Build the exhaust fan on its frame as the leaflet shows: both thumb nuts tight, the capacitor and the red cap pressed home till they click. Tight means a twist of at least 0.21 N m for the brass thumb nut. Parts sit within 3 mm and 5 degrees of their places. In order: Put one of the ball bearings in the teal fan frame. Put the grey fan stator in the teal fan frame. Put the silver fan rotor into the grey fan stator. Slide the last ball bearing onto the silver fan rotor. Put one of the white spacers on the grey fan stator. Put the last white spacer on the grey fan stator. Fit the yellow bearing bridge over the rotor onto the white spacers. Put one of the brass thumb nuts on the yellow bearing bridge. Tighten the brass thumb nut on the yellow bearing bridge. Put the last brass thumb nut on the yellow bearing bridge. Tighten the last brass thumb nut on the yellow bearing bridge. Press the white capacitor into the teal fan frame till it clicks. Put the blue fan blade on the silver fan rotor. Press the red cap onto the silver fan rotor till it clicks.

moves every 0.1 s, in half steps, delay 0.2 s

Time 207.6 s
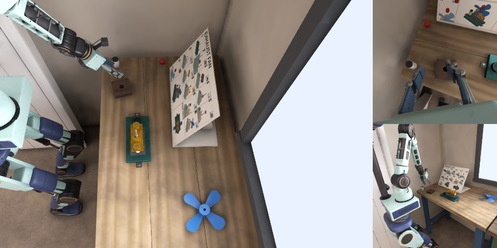C562 R443737440542585531560499420062e387602382

R465508565513504485500
R465506548511504485500
R476504530508504488500
R485500515507502492500
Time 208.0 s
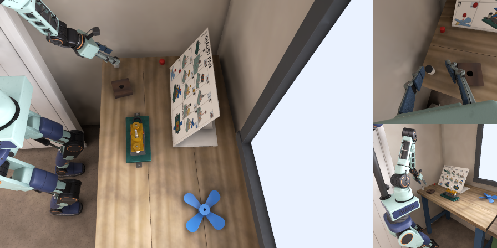C562 R436740459554576537557500418062e396610394

hold
R498500500
hold
hold
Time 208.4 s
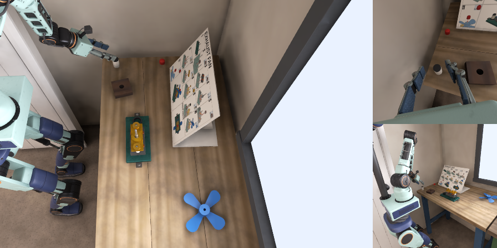C562 R433740462558572539556500417062e397611396

R507512503500500500490
R514524507
R517534511
R516538509
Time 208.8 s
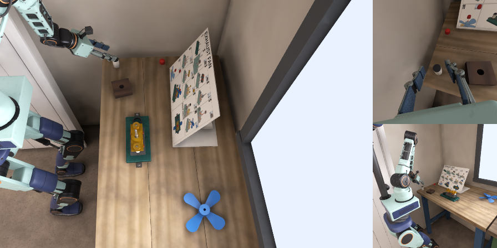C562 R433742463558572539556500417056e398612396

R509536506
R507534503
R502530502
R502528502
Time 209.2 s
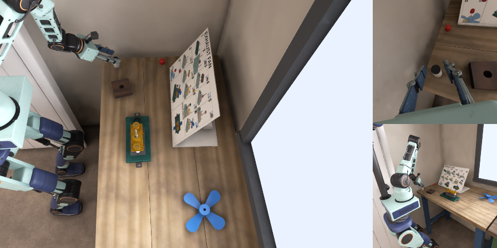C562 R436750465558572539556500417052e406619400

R500526502
R500520502
R500510500
hold
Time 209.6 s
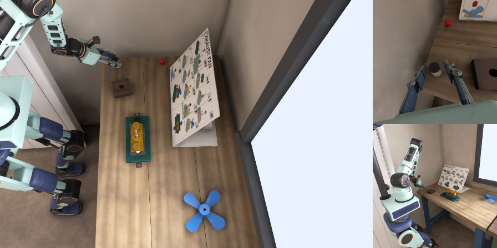C562 R437756465558572539556500417052e411625403

hold
hold
R500500500500500500463
hold
hold
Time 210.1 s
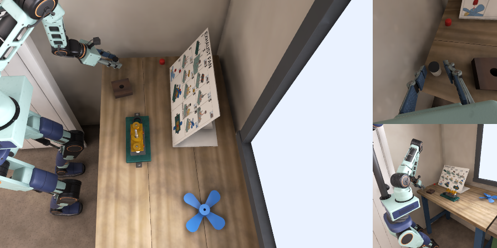C562 R437757465558572539556500417052e412627404

hold
hold
hold
hold
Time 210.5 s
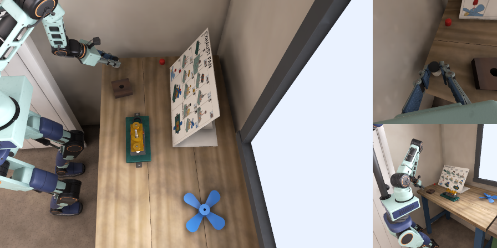C562 R437757465558572539556500417028e412627404

hold
R500484500
R503468495500502500500
R510462478500510500500
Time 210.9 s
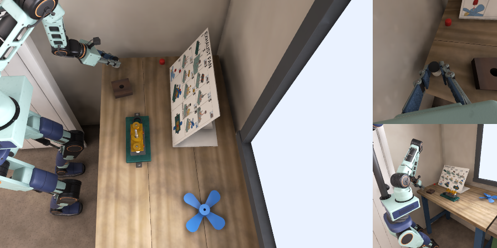C562 R437755465558572539556500417028e411625403

R519462455500516500500
R531466432500524500500e467460470
R537470414500530500500e471464469
R542478407498532498500e481474467
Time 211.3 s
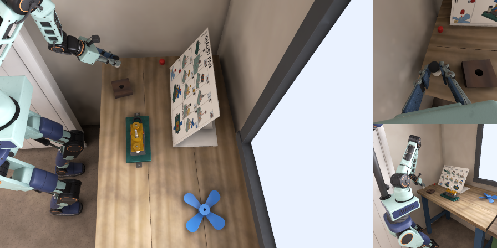C562 R440748458561572534548500413028e406619399

R547486402498532498500e489482468
R547494404500530500500
R546498407500530500500
R545498405500530500500
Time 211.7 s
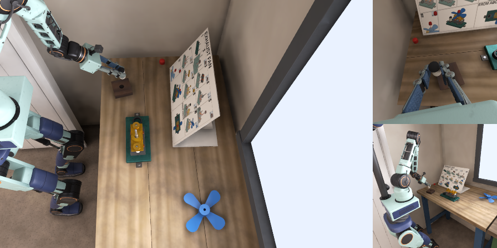C562 R449744437567572519527500404028e402613391

R543498405500526500500
R541498402498524498500
R537498402498524498500
R534500407500522500500
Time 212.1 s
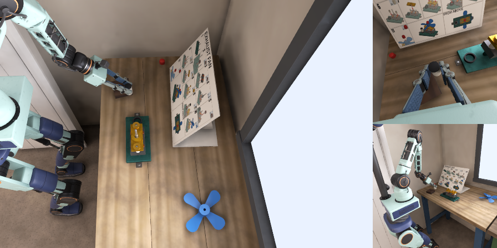C562 R459744415569572504506501400028e402611384

R531500414500520500500
R526498427500516500500
R519498443498512500500
R512498459498510500500
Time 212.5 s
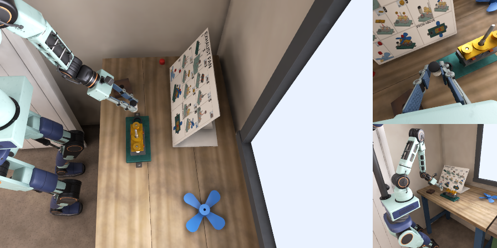C562 R465743395569572493490500400028e403610376

R507500476500506500500
R504500489
hold
hold
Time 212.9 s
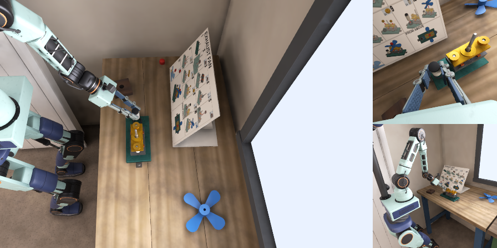C562 R468743387568572489484500401028e402610373

hold
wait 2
R500504502
R500508502
R500510500
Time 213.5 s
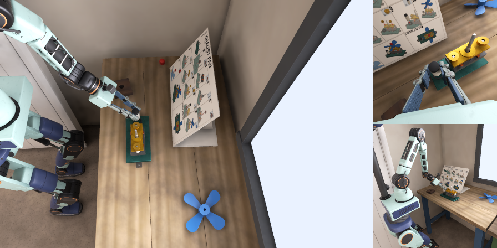C562 R468743387568572489484500401028e402610373

R500510500
R500510500
R502510500
R502510500
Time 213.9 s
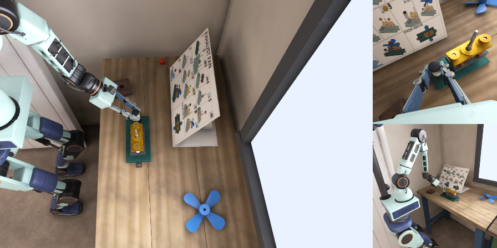C562 R468746388568572489484500401028e405611373

R500510500
R500510500
R500510502
R500508500
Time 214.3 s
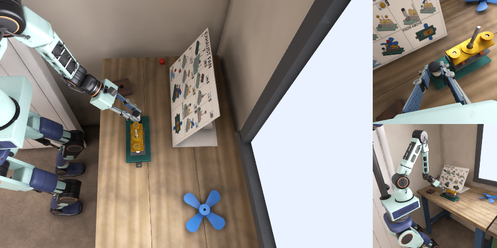C562 R468748388568572489484500401028e408614373

R500508500
R500508500
R500506500
R500506500
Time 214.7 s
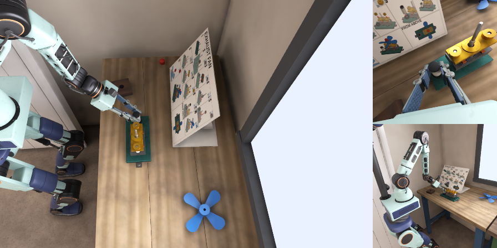C562 R468750388568572489484500401028e410615373

R500506500
R500506500
R500506500
hold
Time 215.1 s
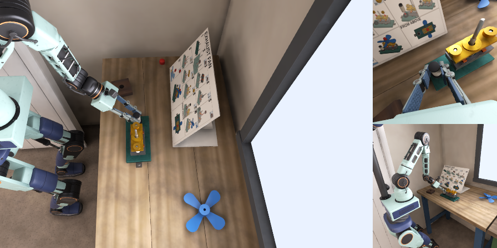C562 R468751388568572489484500401028e411616373

hold
R500510502
R500518502
R500524502e526524488
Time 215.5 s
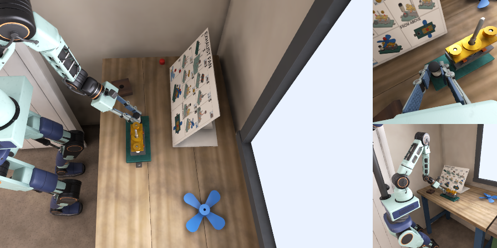C562 R468752388569572489484500401028e412617373

R500526502e529526482
R502530500
R502534500501498504500
R502534502
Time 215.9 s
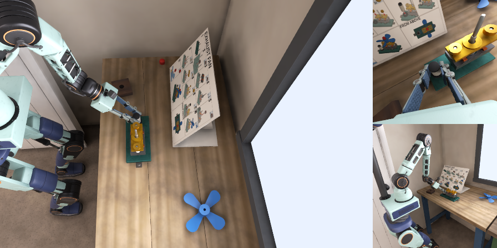C562 R468753388570570489484500401028e415619372

hold
hold
R500518502
R500510500
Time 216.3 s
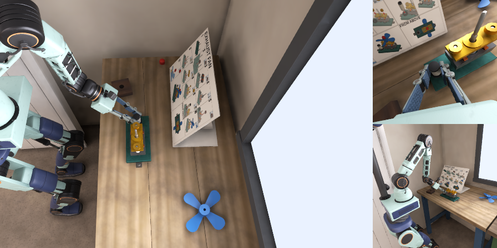C562 R468754388571570489485500401028e416621371

R500504500
R500498500
hold
hold
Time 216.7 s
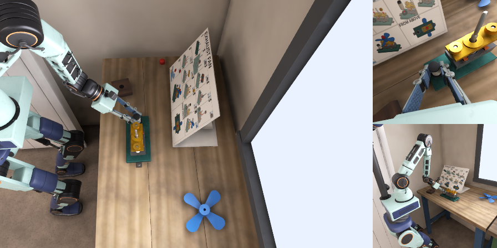C562 R468754388570571489485500401028e415620371

hold
R498498500500500500513
hold
hold
hold
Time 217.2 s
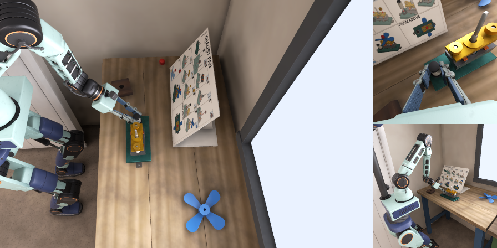C562 R468754388569571489485500401029e415619371

hold
hold
R500484500
R502464502
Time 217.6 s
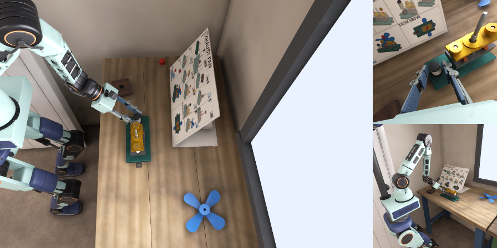C562 R468753388569571489485500401041e415619371

R513442501
R529430502500502498500
R551428501499506496500
R573434495499508494525
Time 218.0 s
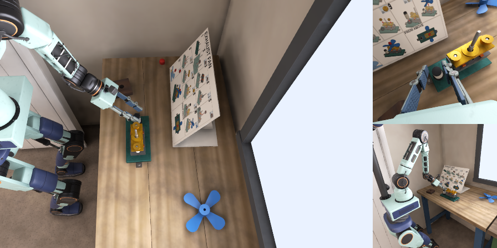C562 R470744388569571489484500401041e407613371

R575460466499506494500
R570484434499504494500
R564500415
R561508410499502496500
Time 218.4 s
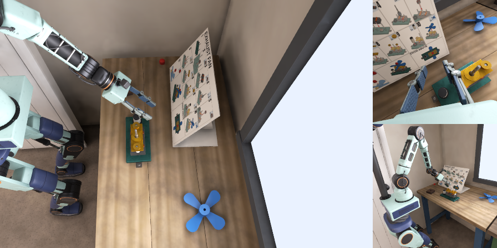C562 R485732383571569485480500402055e399607370

R558512406499504496500
R558514406499504496500
R556512406499502496500
R554512407499502496500
